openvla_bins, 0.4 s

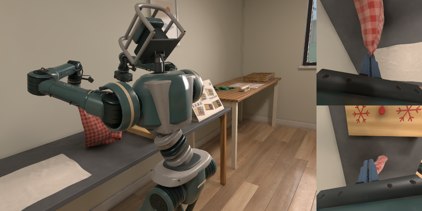R -229 -97 1321, -12 90 41, 86 30 -41, 2. L -463 -15 1157, -12 90 43, 27 44 -85, 2. Base. Camera 1336, -8 -97 -25

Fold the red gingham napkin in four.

85 94 149 140 137 151 12 95 92 126 149 91 127 0 128 128 128
